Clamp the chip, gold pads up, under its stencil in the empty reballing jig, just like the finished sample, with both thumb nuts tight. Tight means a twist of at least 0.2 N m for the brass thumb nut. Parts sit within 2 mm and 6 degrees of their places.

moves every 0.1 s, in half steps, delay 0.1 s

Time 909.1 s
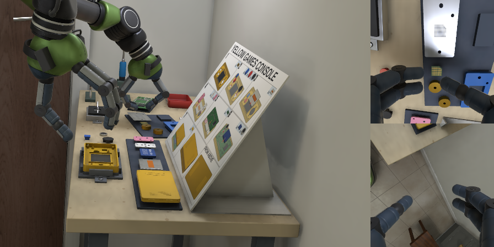C514 R468559473545589501587456479059t500462645i512538647m488538647e372507468 L480595644500600499596500528022t500520629i512481630m488481630e404506585

Lt500501501
Lt500501501
hold
hold
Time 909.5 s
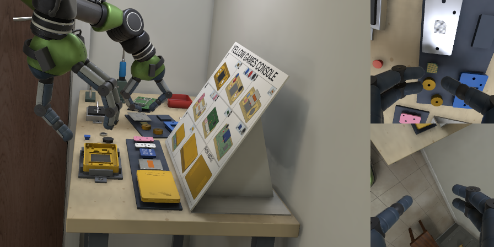C514 R468559473545589501587456479059t500462645i512538647m488538647e372507468 L481595643500600500594500534022t500520629i512481631m488481630e404506585

hold
L498506498
L496516499500502500500
L496526499500504498500
L496532499502504498500
L497532496
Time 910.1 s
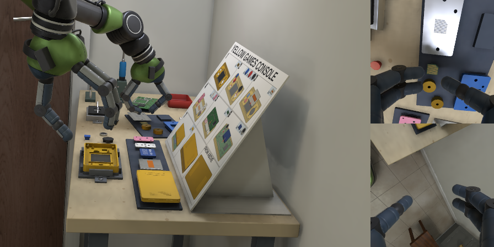C514 R468559473545589501587456479059t500462645i512538647m488538647e372507468 L481598643500600500595500533022t500520629i512481631m488481630e405506586

L498528498502502500500
L498524498
L498520498
L498514498
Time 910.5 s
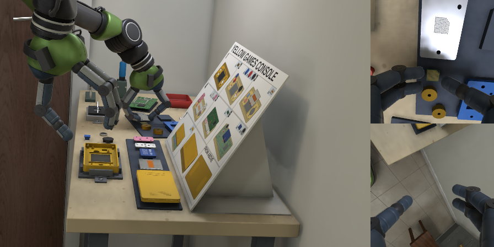C514 R468559473545589501587456479059t500462645i512538647m488538647e372507468 L481603643500600500595500531022t500520629i512481631m488481630e406506587

hold
hold
Lt500496500i500504500m500504500
Lt500495500i500505500m500505500
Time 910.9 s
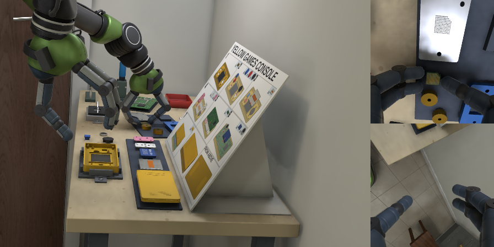C514 R468559473545589501587456479059t500462645i512538647m488538647e372507468 L481604643500600500595499531022t500520629i512481631m488481630e407506588

Lt500495500i500505500m500505500
Lt500495500i500505500m500505500
Lt500499500i500501500m500501500
Lt500498499i500501499m500501499
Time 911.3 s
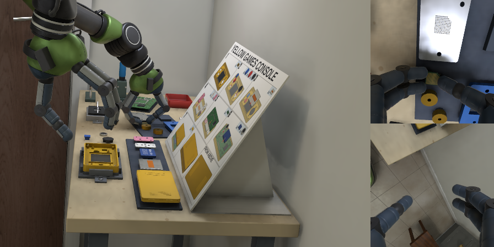C514 R468559473545589501587456479059t500462645i512538647m488538647e372507468 L481604643501600501595499531012t500515630i512486631m488486631e407506588

Lt500498498i500502499m500502499
Li500502499m500502499
Lt500497499i500503499m500503499
hold
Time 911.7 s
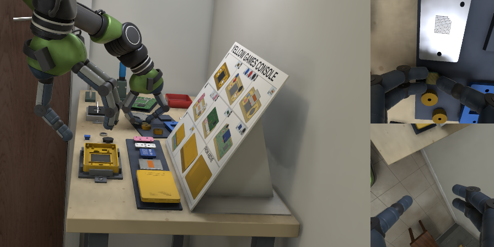C514 R468559473545589501587456479059t500462645i512538647m488538647e372507468 L481604643500600501595499531010t500514628i512486630m488486630e407506588

hold
L498498500
L498496500
L498486500
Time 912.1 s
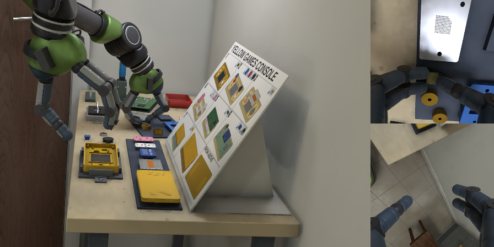C514 R468559473545589501587456479059t500462645i512538647m488538647e372507468 L481604643501600501595499531010t500513629i512487630m488487630e407506588

L498474500
L492456501498500500500
L483444507498502500500
L455450521498506500500
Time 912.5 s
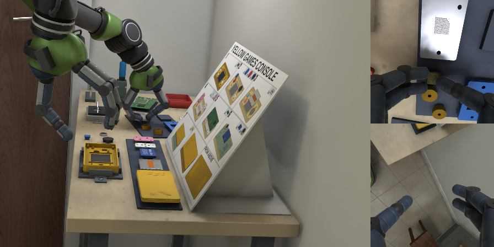C514 R468559473545589501587456479059t500462645i512538647m488538647e372507468 L481600643500600500595500531009t500513629i512487630m488487630e404506586

L425466536500512500500
L400482550500514500500
L387494556500518500500
L383498558500518500500
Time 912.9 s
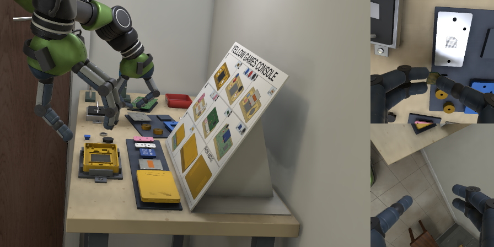C514 R468559473545589501587456479059t500462645i512538647m488538647e372507468 L469594649500600500597500526009t500514629i512487630m488487630e399507583

L385502556500518500500
L400508548500514502500
L417514539500512502500
L443522525
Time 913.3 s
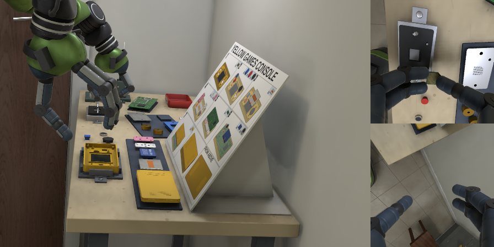C514 R468559473545589501587456479059t500462645i512538647m488538647e372507468 L452595657500600499599500517009t500514629i512487630m488487630e397507584

L468526515
L484520504
L492512501
hold
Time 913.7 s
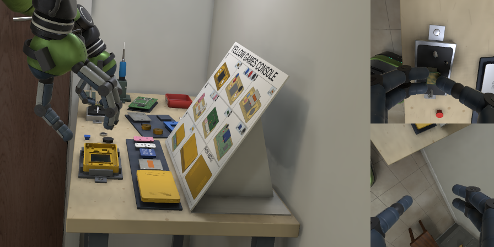C514 R468559473545589501587456479059t500462645i512538647m488538647e372507468 L447599660500600499599500514009t500514629i512487630m488487630e398507586

hold
hold
hold
L500500498502498500500
L500502498502496500500
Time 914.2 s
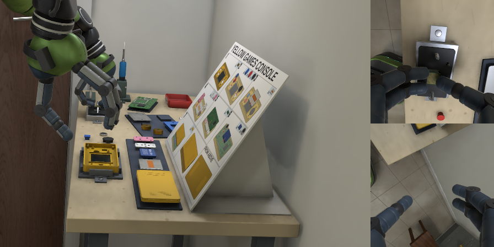C514 R468559473545589501587456479059t500462645i512538647m488538647e372507468 L447599660500600500599500515009t500514629i512487630m488487630e398507586

L499506496
L500510498
L498512498
L498512500
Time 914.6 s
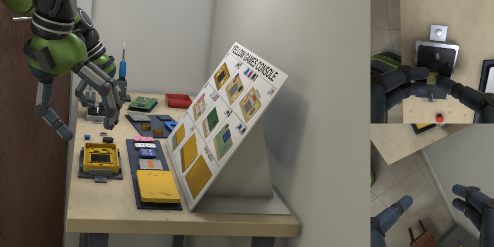C514 R468559473545589501587456479059t500462645i512538647m488538647e372507468 L447601660500600500599500516009t500514629i512487630m488487630e398507586

hold
L498504498
L498498498
hold
hold
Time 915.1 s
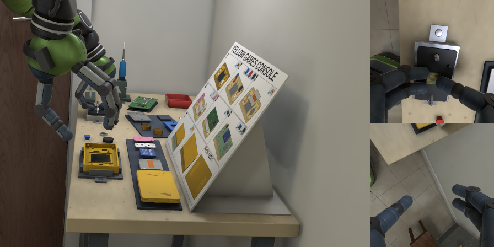C514 R468559473545589501587456479059t500462645i512538647m488538647e372507468 L447601660500600500599500516009t500513629i512487630m488487630e398507586

hold
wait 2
Lt500498499
Lt500501499i500499499m500499499
Lt500505500i500496500m500496500
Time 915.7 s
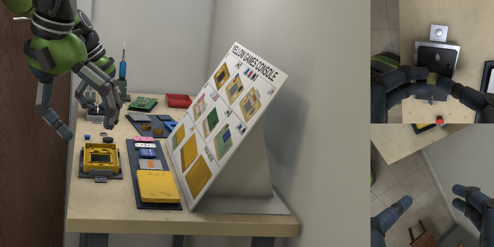C514 R468559473545589501587456479059t500462645i512538647m488538647e372507468 L447601660500600500599500516010t500514629i512487630m488487630e398507586

Lt500506501i500494501m500494501
Lt500506502i500495501m500495501
Lt500505501
Lt500505501
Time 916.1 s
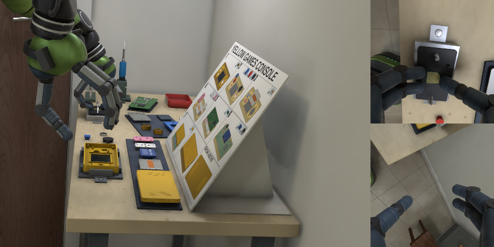C514 R468559473545589501587456479059t500462645i512538647m488538647e372507468 L447601660500600500599500516020t500519629i512482631m488481631e398507586

Lt500504501
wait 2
Lt500497501i500505500m500505500
L498500500t500496501
Lt500496501i500505500m500505500
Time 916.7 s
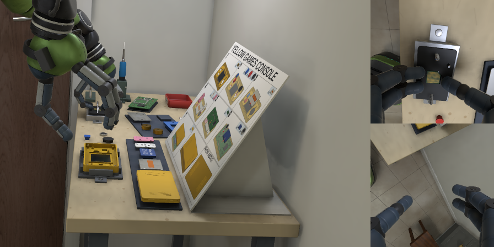C514 R468559473545589501587456479059t500462645i512538647m488538647e372507468 L447601660500600500599500516017t500519629i512484631m488484631e398507586

Lt500495501
Lt500498499i500502499m500502499
Lt500497499i500503499m500503499
Lt500499500i500501500m500501500
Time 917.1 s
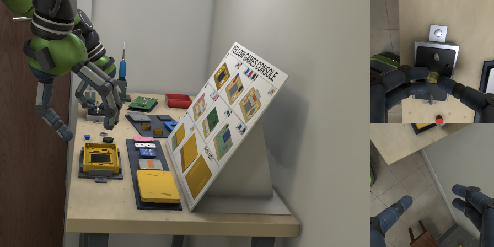C514 R468559473545589501587456479059t500462645i512538647m488538647e372507468 L447601660500600500599500516010t500515629i512488630m488487630e398507586

Li500499500
Lt500500501m500499500
Lm500499500
L498500500500498498500
Lt500501501
L500500500
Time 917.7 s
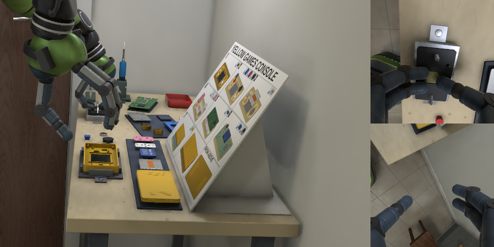C514 R468559473545589501587456479059t500462645i512538647m488538647e372507468 L447601660500600500599500517009t500513629i512487630m488487631e398507586

hold
hold
hold
Lt500508501i500494500m500494500
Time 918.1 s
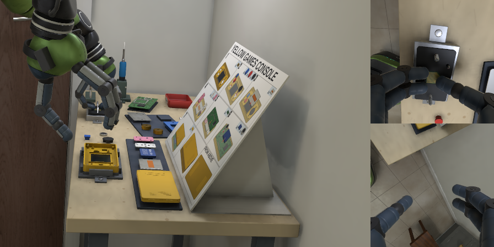C514 R468559473545589501587456479059t500462645i512538647m488538647e372507468 L447601660501600500599499517009t500513629i512487630m488487631e398507586

Lt500510501
Lt500510502
L498500498t500507502
hold
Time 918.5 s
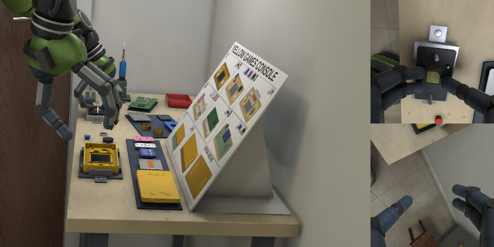C514 R468559473545589501587456479059t500462645i512538647m488538647e372507468 L447601660501600500599499517024t500522629i512481630m488481631e398507586

hold
L498490498t500505501i500497500m500497500
L500480498t500515500i500489500m500489500
L510464498498498502500t500516500i500488500m500487500
L524454500498496502500t500507499
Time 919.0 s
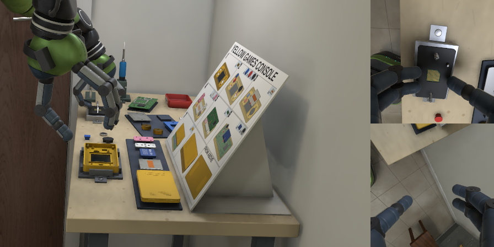C514 R468559473545589501587456479059t500462645i512538647m488538647e372507468 L448599660500600500599500517045t500534630i512473631m488473631e398507585

L553462500498492502500t500499499
L581478500500488500500i500498500
L603494498500486500500
L611500499500484498500t500499500
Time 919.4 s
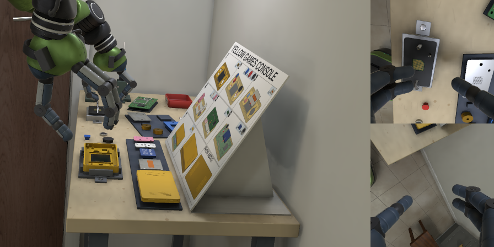C514 R468559473545589501587456479059t500462645i512538647m488538647e372507468 L458595660499600499597501523049t500534629i512468630m488468631e400506588

L601502499500484498500
L587502499502486498500
L566500498
L546500497502494500500
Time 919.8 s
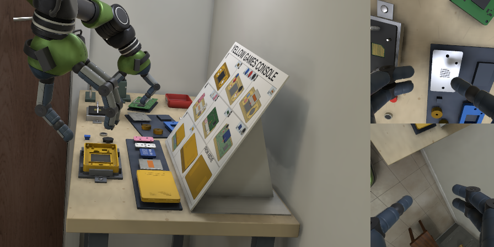C514 R468559473545589501587456479059t500462645i512538647m488538647e372507468 L473595660499600500595501530048t500533629i512468630m488468631e407505593

L526498498500496500500
L512498498
hold
hold
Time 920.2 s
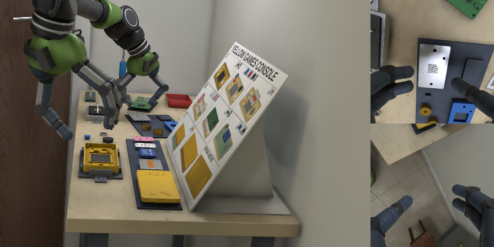C514 R468559473545589501587456479059t500462645i512538647m488538647e372507468 L477595660499600499595501532048t500533629i512468630m488468631e409504594

hold
L498506498502500498500
L498516498
L496526499501500496500
L496530499501500494500
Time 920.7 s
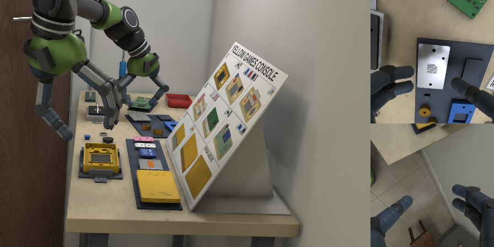C514 R468559473545589501587456479059t500462645i512538647m488538647e372507468 L477597660500600500595500532048t500533629i512468630m488468631e409504595

L496530499
L498526498
L498522498
L498520498502500500500
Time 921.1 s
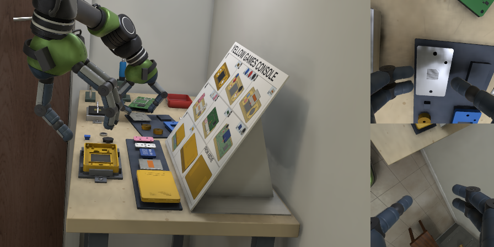C514 R468559473545589501587456479059t500462645i512538647m488538647e372507468 L477602660502600500595498532048t500533629i512468630m488468631e410503597

L498514498
hold
hold
Lt500495500i500504500m500504500
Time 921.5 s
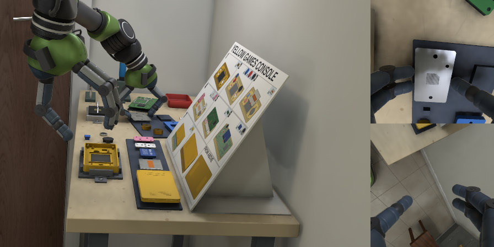C514 R468559473545589501587456479059t500462645i512538647m488538647e372507468 L476604660502600501595498532048t500533629i512468630m488468631e411503597

Li500505500m500505500
Lt500495500i500505500m500505500
Lt500499500i500501500m500501500
hold
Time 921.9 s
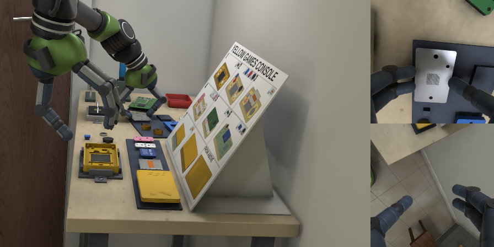C514 R468559473545589501587456479059t500462645i512538647m488538647e372507468 L476604660502600501595497532041t500529629i512471631m488471631e411503597

hold
Lt500498499i500502499m500502499
hold
L498498498
hold
hold
Li500501500
L498496498
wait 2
